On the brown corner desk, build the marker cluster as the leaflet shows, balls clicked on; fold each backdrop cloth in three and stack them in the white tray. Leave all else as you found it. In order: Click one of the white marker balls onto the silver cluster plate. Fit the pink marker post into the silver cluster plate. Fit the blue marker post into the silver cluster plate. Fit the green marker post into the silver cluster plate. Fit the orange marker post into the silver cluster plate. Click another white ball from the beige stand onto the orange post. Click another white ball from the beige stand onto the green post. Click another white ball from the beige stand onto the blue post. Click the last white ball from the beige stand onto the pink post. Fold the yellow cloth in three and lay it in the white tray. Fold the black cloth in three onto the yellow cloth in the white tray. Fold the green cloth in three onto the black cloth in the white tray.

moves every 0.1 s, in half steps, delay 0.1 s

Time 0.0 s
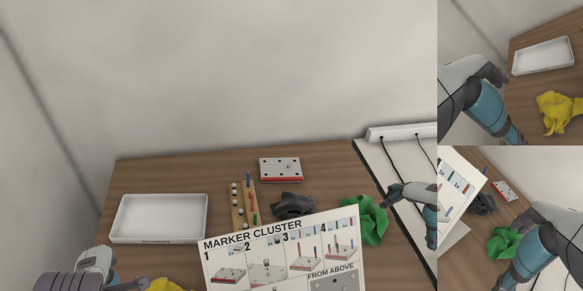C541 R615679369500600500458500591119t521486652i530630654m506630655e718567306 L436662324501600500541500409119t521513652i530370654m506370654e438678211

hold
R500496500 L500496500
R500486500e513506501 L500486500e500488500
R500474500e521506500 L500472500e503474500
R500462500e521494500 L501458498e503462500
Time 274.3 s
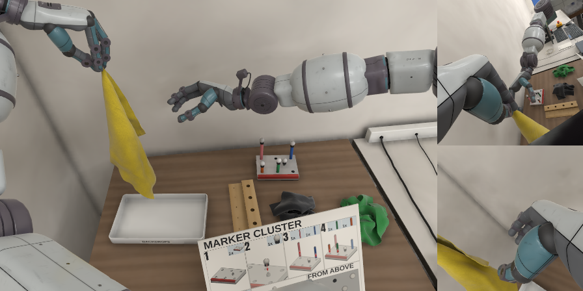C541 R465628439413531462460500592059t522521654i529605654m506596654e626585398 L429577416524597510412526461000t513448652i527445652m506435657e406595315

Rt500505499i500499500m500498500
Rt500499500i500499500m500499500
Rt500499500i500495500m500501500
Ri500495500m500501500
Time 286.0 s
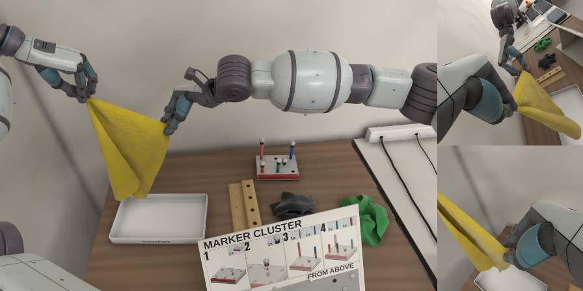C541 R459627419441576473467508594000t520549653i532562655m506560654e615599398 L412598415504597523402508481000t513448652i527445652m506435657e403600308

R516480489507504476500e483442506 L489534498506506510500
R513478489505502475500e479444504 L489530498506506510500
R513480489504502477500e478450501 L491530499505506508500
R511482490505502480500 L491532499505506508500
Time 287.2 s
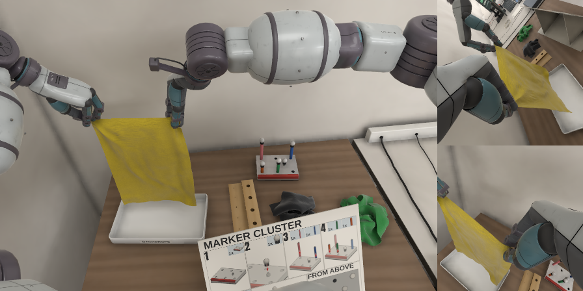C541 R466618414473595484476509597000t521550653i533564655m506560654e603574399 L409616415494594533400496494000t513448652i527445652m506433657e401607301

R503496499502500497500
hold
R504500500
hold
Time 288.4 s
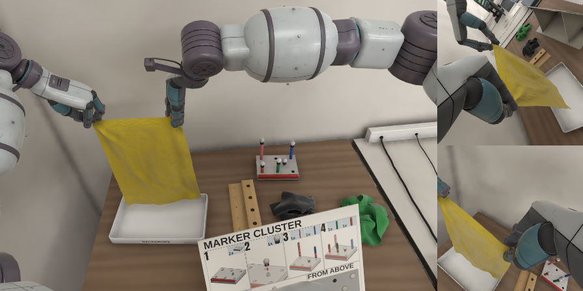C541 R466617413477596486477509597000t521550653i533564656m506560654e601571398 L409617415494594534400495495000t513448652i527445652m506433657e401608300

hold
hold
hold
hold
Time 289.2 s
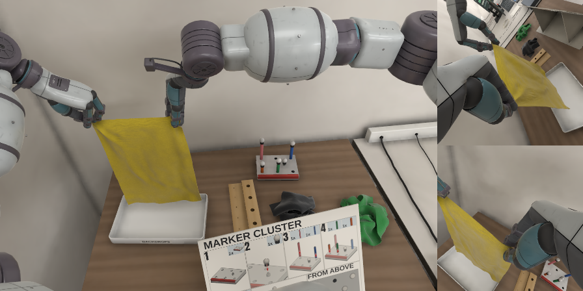C541 R466617413477596486477509597000t521550653i533564656m506560654e601571398 L409617415494594534400495495000t513448652i527445652m506433657e401608300

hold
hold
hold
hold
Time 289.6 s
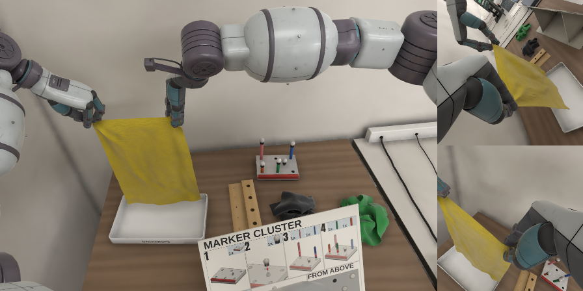C541 R466617413477596486477509597000t521550653i533564656m506560654e601571398 L409617415494594534400495495000t513448652i527445652m506433657e401608300

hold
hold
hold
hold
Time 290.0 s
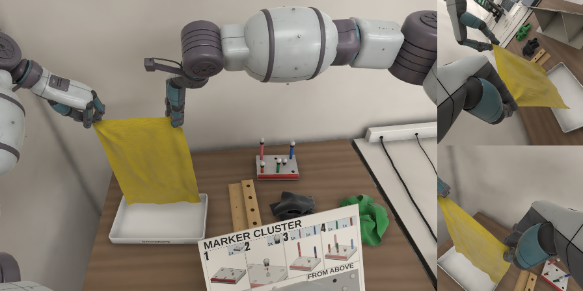C541 R466617413477596486477509597000t521550653i533564656m506560654e601571398 L409617415494594534400495495000t513448652i527445652m506433657e401608300

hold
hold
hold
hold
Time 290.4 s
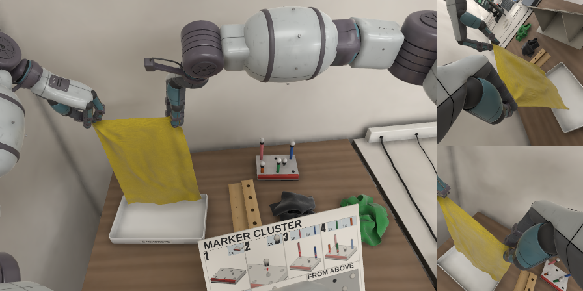C541 R466617413477596486477509597000t521550653i533564656m506560654e601571398 L409617415494594534400495495000t513448652i527445652m506433657e401608300

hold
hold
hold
R499500502 L500500500
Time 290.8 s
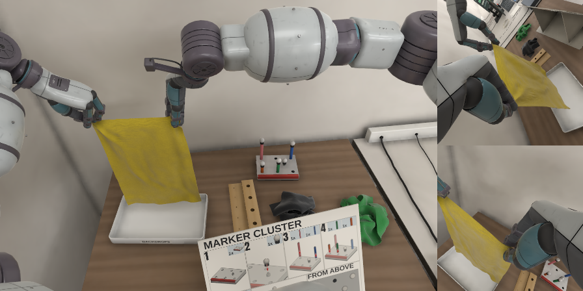C541 R466617413477596486477509597000t521550653i533564656m506560654e601571398 L409617415494594534400495495000t513448652i527445652m506433657e401608300

R495500501 L503502499
R495504497 L502504497502496501500
R499508495 L499508495506496501500
R500514493e504502500 L497514489512494500500
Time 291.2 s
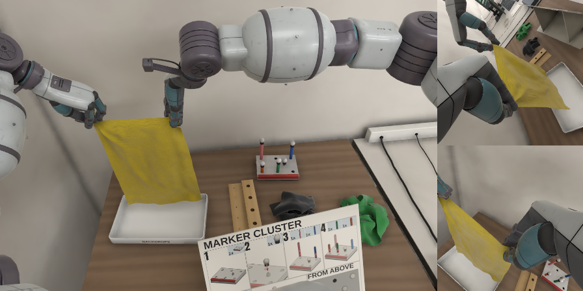C541 R465617413477596486477509597000t522550653i533564655m506560654e600572398 L410617415493594534400495494000t513448652i527445652m506433657e401609299

R499516490 L496516486514494499500
R499518486 L496518484515494497500e484512444
R499518486 L497520485515494497500e484510444
R500518488 L496520486515494497500
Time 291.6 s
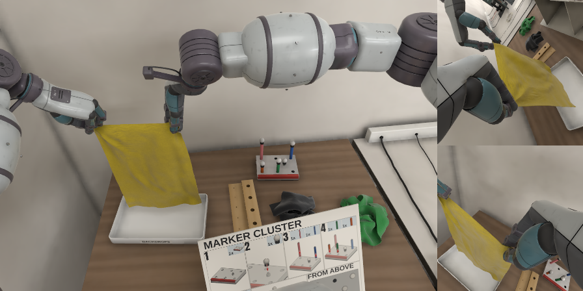C541 R465620411477596486477509597000t522550653i533564655m506560654e600572398 L410621413492590542401496490000t513448652i527445652m506433657e398611290

R500520488 L496520486515494497500
R501516491 L497514489513494498500
R501512494 L498508492510496499500
R500506496 L499504495
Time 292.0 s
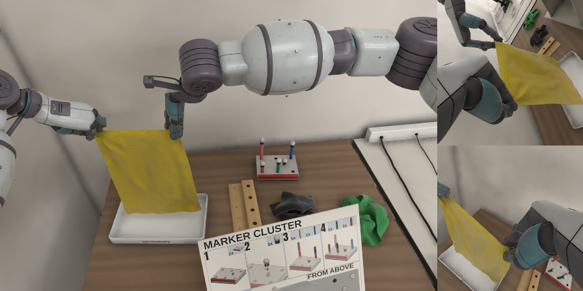C541 R465624409477596486477509597000t522550653i533564655m506560654e599574398 L410624411492585551401499486000t513448652i527445652m506433657e396614280

hold
hold
R502500501
hold
hold
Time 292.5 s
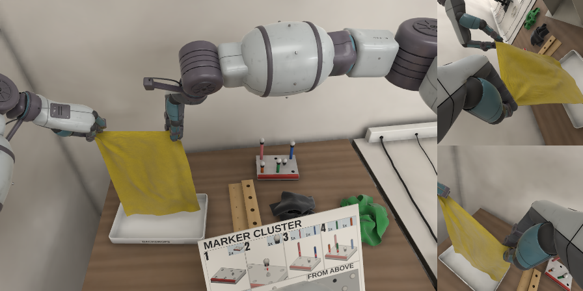C541 R465625408477596486477509597000t522550653i533564655m506560654e599575398 L410625410492585553401500486000t513448652i527445652m506433657e395614278

L497500501
hold
hold
hold
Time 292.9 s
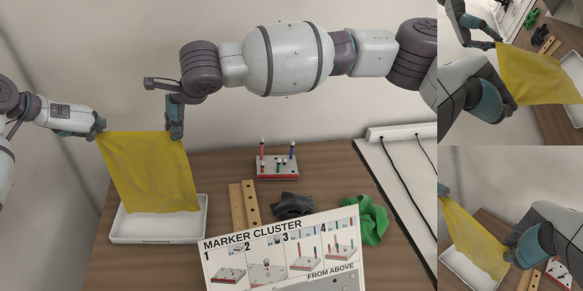C541 R465625408477596486477509597000t522550653i533564656m506560654e599575398 L410625410492585553401500486000t513448652i527445652m506433657e395614278

hold
hold
hold
hold
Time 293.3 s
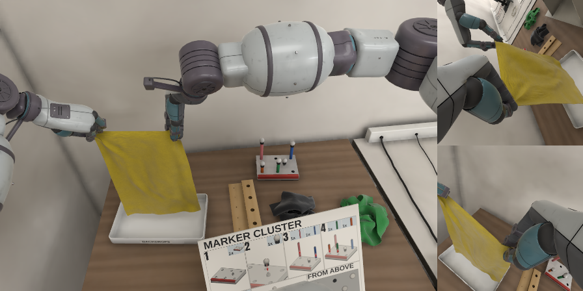C541 R465625409477596486477509597000t522550653i533564656m506560654e599575398 L410625410492585553401500486000t513448652i527445652m506433657e395614278

R498502492 L495502492
R496506484 L493506484498498499500
R491508472 L490508473
R489510463497500501500 L486508464
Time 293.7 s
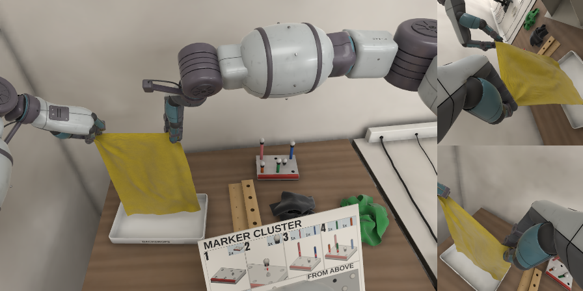C541 R464625407477596486477509597000t522550653i533564656m506560654e599575398 L410625409492585552401500486000t513448652i527445652m506433657e395614276

R489510459e487500499 L484508460497498501500
R489512459e485498498 L486510461
R489512459 L486510461
R488512461 L486510461498500499500
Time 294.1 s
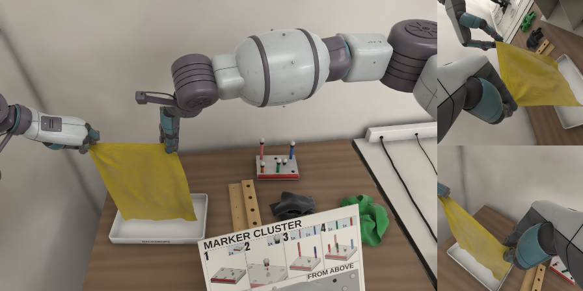C541 R462627399477596485477509597000t522550653i533564656m506560654e596575398 L407627401492586551401500485000t513448652i527445652m506433657e393612268

R488512461 L487512460497500498500
R488512461498498499500 L486512461
R490516462 L488516465
R492522465 L491522467
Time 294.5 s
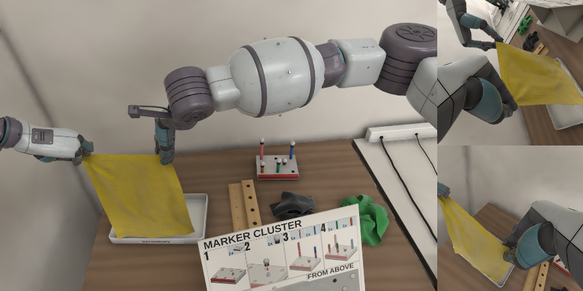C541 R459630391478596485477510597000t522550653i533564656m506560654e592576397 L405630392493586550401500485000t513448652i527445652m506433657e392609259

R497530470e491512499 L494528471
R499534478e496514500 L496532479
R501538487e498518499 L497536489
R500540496e502522501 L497540498
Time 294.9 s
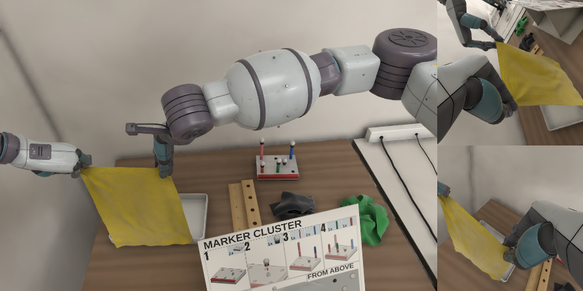C541 R459636385478596485477510597000t522550653i533564655m506560654e589579397 L404636387493586550401500485000t513448652i527445652m506433657e391605251

R500538507 L497538510
R502534517 L499534518
R502522529499500502500 L499522530499498502500
R502516536 L499516537
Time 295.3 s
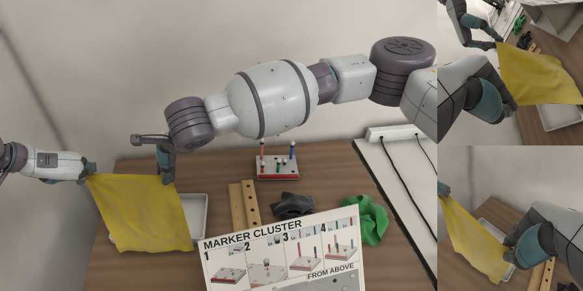C541 R459643387478596484477510597000t522550653i533564656m506560654e590583397 L404643389493586550401500486000t513448652i527445652m506433657e391608252

R503516539 L501514542e507526543
R503516541 L501514542
R503516541e513504501 L499514541
R504514540 L499514541
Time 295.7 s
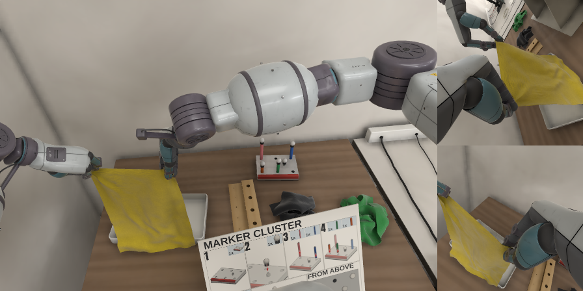C541 R459646395478596484477511597000t522550653i533564655m506560655e592585398 L405646397493587549401500485000t513448652i527445652m506433657e393614260

R503514539 L497514540
R504520537 L500518539
R502524536 L499522537498498499500
R501526533 L499524534497498501500
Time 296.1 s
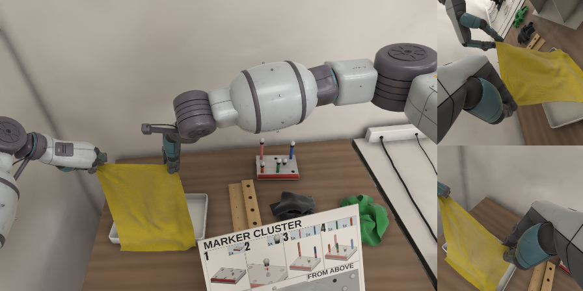C541 R460649403478596484477511597000t522550653i533564656m506560654e593587398 L405650405493587549401500486000t513448652i527445652m506433657e395619269

R502532529 L498530531496498500500
R503534527 L499532530496498500500
R504534528e506514501 L497532528496498500500
R504534528 L499532530
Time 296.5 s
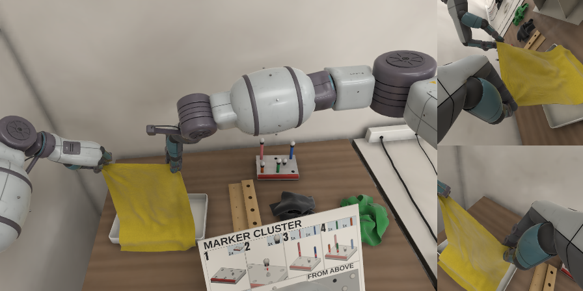C541 R460655409478596484477511597000t522550653i533564656m506560655e594591398 L405656411494588547401500485000t513448652i527445652m506433657e398623277

R504534528 L499532530496498500500
R503534527 L499530530495498501500
R503534527 L497530528495498501500
R503534530 L499532530
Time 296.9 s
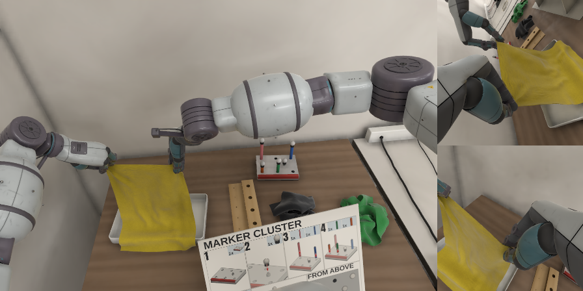C541 R460662415478596484477511597000t522550653i533564656m506560655e594594398 L405662417494590544401500486000t513448652i527445652m506433657e401626284

R503532530 L498530531496498500500
R503530530e501512498 L498530531496498500500
R502524532e501506498 L498522536496498500500
R504514537 L498514538
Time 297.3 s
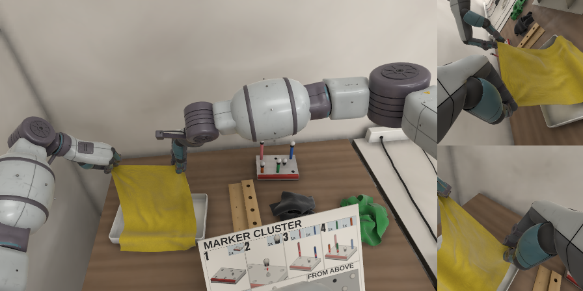C541 R460668421478596484477511597000t522550653i533564656m506560655e594597397 L406669423494591541401501486000t513448652i527445652m506433657e404628292

R504506540 L500504539
R504502540 L500498539
R503496534 L499494534
R502496524 L498496527
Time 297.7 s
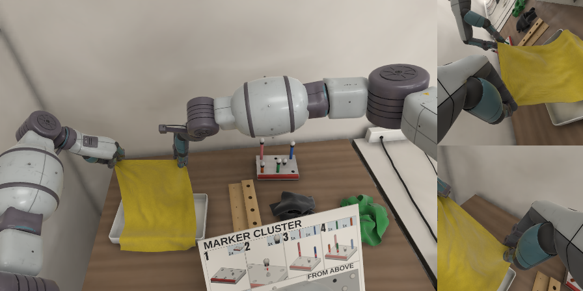C541 R461669429478596484477511597000t522550653i533564656m506560655e593598397 L406669430495591540401501486000t513448652i527445652m506433657e408629301

R502498513 L496498514
hold
R502500501
hold
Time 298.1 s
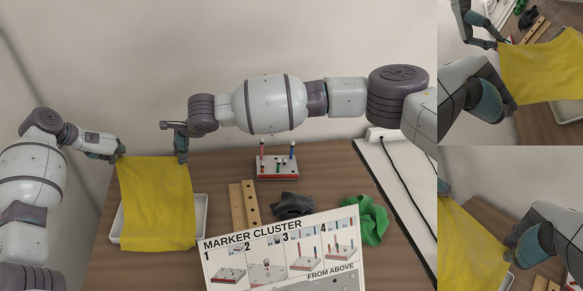C541 R461669431477596484477511597000t522550653i533564656m506560655e593598397 L406669433494591540401500485000t513448652i527445652m506433657e410628305

L497500501
hold
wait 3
R501502505 L497502505
R501504510 L496504511
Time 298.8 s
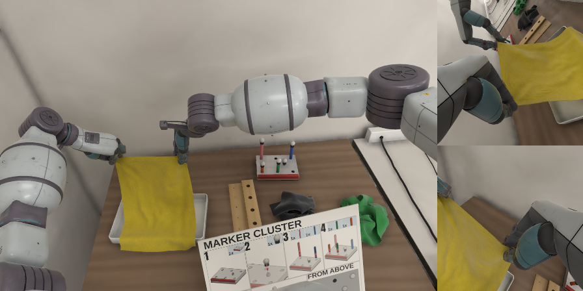C541 R461669431477596484477511597000t522550653i533564656m506560655e593598397 L406669433494591540401500485000t513448652i527445652m506433657e410628305

R502508517 L497506517e504492516
R504510521 L498506522
R505510524 L497508524
R503510523e497500501 L497508524
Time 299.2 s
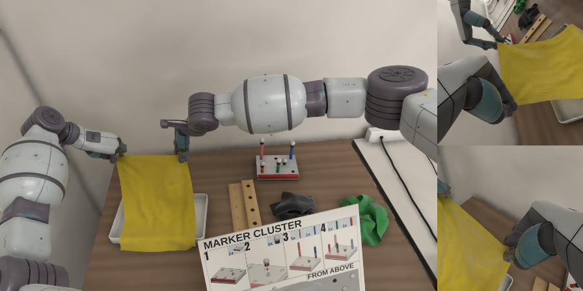C541 R461670434477596484477511597000t522550653i533564656m506560655e593599397 L406670435494591540401500485000t513448652i527445652m506433657e411627308

R502510524 L497508524
R503510523 L497508524
R504510525 L497508524
R505510524 L499506525
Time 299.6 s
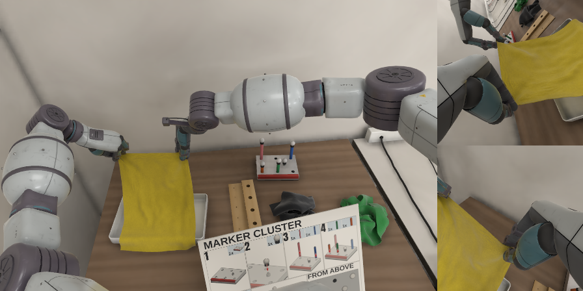C541 R461672439477596484477511597000t522550653i533564656m506560655e592599396 L406672441495591540401500485000t513448652i527445652m506433657e414627313

R504508521 L498506520
R504506514 L496504514
R502504508
L496500502
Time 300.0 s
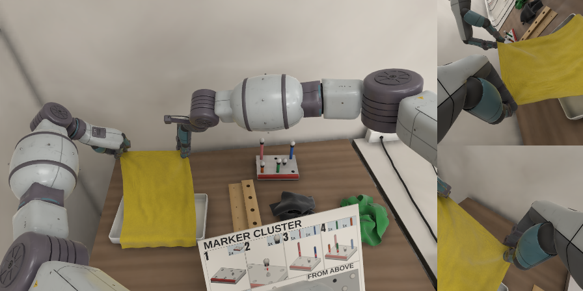C541 R461673443477596484477511597000t522550653i533564656m506560655e591600396 L407673445495591540401501485000t513448652i527445652m506433657e417626318

hold
hold
hold
hold
